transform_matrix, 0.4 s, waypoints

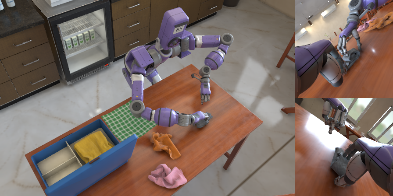R 561 -39 29, 3 35 -94, 8 93 35, 65, tips 15 6 124, 21 87 125, 4 87 125, -12 88 122. L 478 70 59, 34 -26 -90, -72 54 -43, 0, tips 21 -44 80, 17 -48 125, 6 -43 74, -10 -40 66. Base. Camera 1143 -976 1486, -50 41 -77, 61 80 3
right matrix: -0.996 0.084 0.034 0.561 0.091 0.934 0.346 -0.039 -0.003 0.348 -0.938 0.029; gripper: 0.065; thumb: 0.015 0.006 0.124; index: 0.021 0.087 0.125; middle: 0.004 0.087 0.125; ring: -0.012 0.088 0.122
left matrix: -0.602 -0.722 0.340 0.478 -0.798 0.543 -0.261 0.070 0.004 -0.428 -0.904 0.059; gripper: 0.000; thumb: 0.021 -0.044 0.080; index: 0.017 -0.048 0.125; middle: 0.006 -0.043 0.074; ring: -0.010 -0.040 0.066
base: 0.000 0.000 0.000

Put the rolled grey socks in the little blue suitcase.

right matrix: -0.996 0.086 0.028 0.561 0.091 0.930 0.356 -0.033 0.004 0.357 -0.934 0.025; gripper: 0.051; thumb: 0.015 0.015 0.124; index: 0.021 0.078 0.125; middle: 0.004 0.079 0.125; ring: -0.012 0.079 0.122
left index: 0.017 -0.048 0.124; middle: 0.006 -0.044 0.075
